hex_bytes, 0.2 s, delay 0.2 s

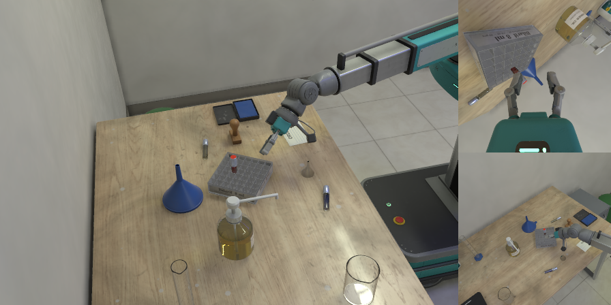R 45 845 1033, -58 59 -56, 11 -63 -77, 40. Camera 958, -4 63 77, 100 6 0

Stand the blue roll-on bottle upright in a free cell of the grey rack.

88E8277BF7B28679BC6C4
